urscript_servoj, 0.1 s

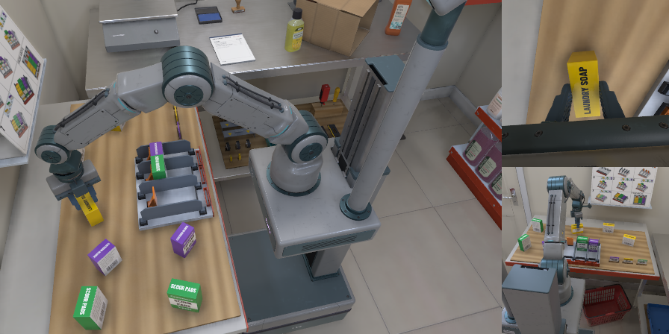R joints -7 44 -13 83 11 55 58, 654 -9 77, 0 0 -100, -92 -40 0, 35. Torso joints 531. Base. Camera 379 640 918, -18 -62 -77, -97 23 4
servoj([-0.1237, 0.7613, -0.2191, 1.4406, 0.1847, 0.9591, 1.0143])
rq_move(173)
set_torso([0.531])
set_base([0.000, 0.000, 0.0000])

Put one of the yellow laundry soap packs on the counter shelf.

servoj([-0.1397, 0.6547, -0.2339, 1.5362, 0.1911, 0.9466, 1.0448])
rq_move(196)
set_base([0.000, 0.000, -0.0001])
